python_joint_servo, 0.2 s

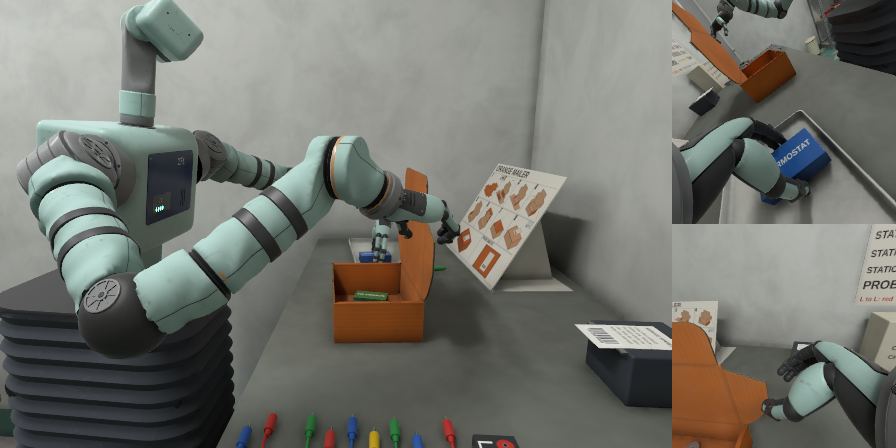R joints 47 49 -12 102 86 -77 81, 592 -182 216, 11 73 -68, 99 -12 3, 35, tips 13 15 104, 17 63 105, 3 63 105. L joints 49 61 -34 61 144 -108 -39, 503 373 20, -20 -4 -98, -19 98 0, 51, tips 13 -8 105, 18 -72 106, 3 -72 105. Torso joints 237. Base. Camera 537 -852 368, -12 97 -20, 99 12 0
right.servo_j([0.826, 0.854, -0.203, 1.785, 1.502, -1.342, 1.408])
right.gripper.move(0.035)
right.move_thumb(0.013, 0.015, 0.104)
right.move_index(0.017, 0.063, 0.105)
right.move_middle(0.003, 0.063, 0.105)
left.servo_j([0.855, 1.066, -0.595, 1.072, 2.507, -1.882, -0.682])
left.gripper.move(0.051)
left.move_thumb(0.013, -0.008, 0.105)
left.move_index(0.018, -0.072, 0.106)
left.move_middle(0.003, -0.072, 0.105)
torso.move(0.237)
base.move(0.000, 0.000, 0.000)

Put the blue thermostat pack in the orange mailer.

right.gripper.move(0.036)
left.servo_j([0.855, 1.066, -0.595, 1.073, 2.507, -1.881, -0.682])
left.gripper.move(0.048)
left.move_thumb(0.013, -0.009, 0.104)
left.move_index(0.018, -0.070, 0.106)
left.move_middle(0.003, -0.070, 0.105)
